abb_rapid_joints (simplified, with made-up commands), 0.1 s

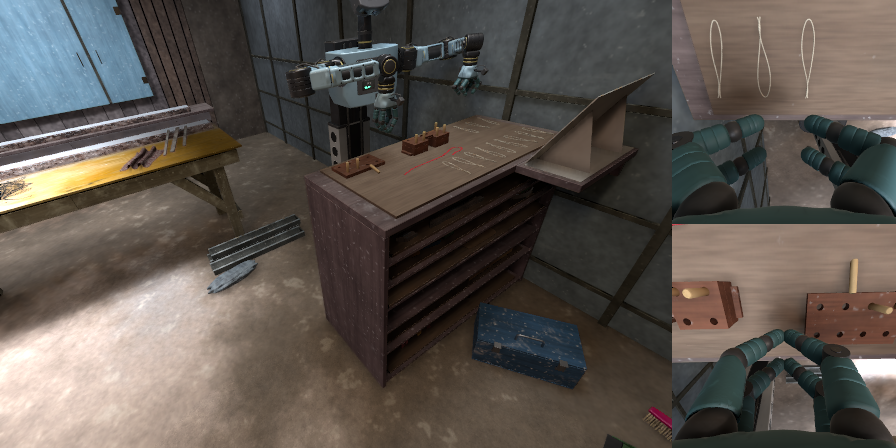R joints 97 54 -88 122 -83 95 -21, 390 -170 1012, 0 -1 -100, 0 -100 1, 0, tips 19 -6 131, 19 7 131, -19 6 132, -19 -6 132. L joints 86 93 -73 129 -82 99 -54, 343 358 1024, 0 0 -100, 0 -100 0, 34, tips 19 25 109, 19 -25 110, -19 -25 110, -19 25 110. Torso joints 696. Base. Camera 1301 -957 1403, -71 41 -57, 55 83 -8
T_ROB_R: MoveAbsJ [96.8,54.0,-87.9,122.5,-82.6,94.5,-21.2], v10, fine, tool0;
T_ROB_R: g_MoveTo 0.0;
T_ROB_R: Set_thumb [18.9,-6.3,131.1];
T_ROB_R: Set_index [18.6,6.7,131.1];
T_ROB_R: Set_middle [-18.6,6.1,131.6];
T_ROB_R: Set_ring [-18.6,-6.2,131.8];
T_ROB_L: MoveAbsJ [85.8,93.2,-73.3,128.6,-82.1,99.4,-53.8], v10, fine, tool0;
T_ROB_L: g_MoveTo 34.0;
T_ROB_L: Set_thumb [18.6,25.1,109.4];
T_ROB_L: Set_index [18.6,-25.1,109.6];
T_ROB_L: Set_middle [-18.6,-25.1,109.6];
T_ROB_L: Set_ring [-18.6,25.1,109.6];
Set_torso [695.7];
Set_base [0.0,0.0,0.0];

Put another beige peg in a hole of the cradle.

T_ROB_R: MoveAbsJ [95.3,64.1,-88.2,123.3,-84.6,94.6,-30.7], v500, fine, tool0;
T_ROB_R: g_MoveTo 14.4;
T_ROB_R: Set_thumb [18.9,-17.4,131.0];
T_ROB_R: Set_index [18.6,16.7,131.0];
T_ROB_R: Set_middle [-18.6,16.7,130.5];
T_ROB_R: Set_ring [-18.6,-16.8,130.7];
T_ROB_L: MoveAbsJ [85.8,93.1,-73.3,128.7,-82.0,99.5,-53.6], v20, fine, tool0;
T_ROB_L: g_MoveTo 34.3;
T_ROB_L: Set_thumb [18.6,25.0,109.5];
T_ROB_L: Set_index [18.6,-25.4,109.7];
T_ROB_L: Set_middle [-18.6,-25.4,109.7];
T_ROB_L: Set_ring [-18.6,25.4,109.7];
Set_base [-0.2,0.0,0.0];
